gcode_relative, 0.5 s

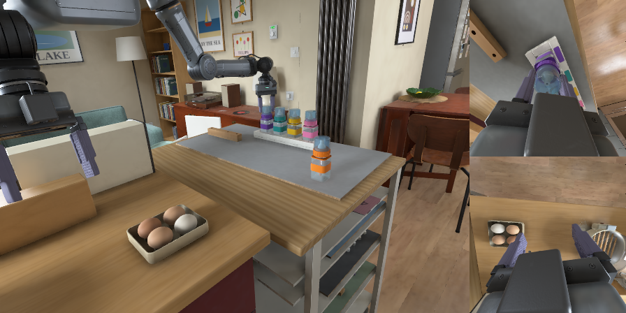R 387 -340 278, 33 -9 -94, -2 -100 9, 94. L 213 698 150, 0 0 -100, 78 62 0, 48. Base. Camera 805 -491 436, -52 77 -37, 84 53 -7

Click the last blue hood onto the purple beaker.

T2 G91 G1 X1.9 Y4.5 Z23.6 A0.0 B0.0 C0.0 S38.0
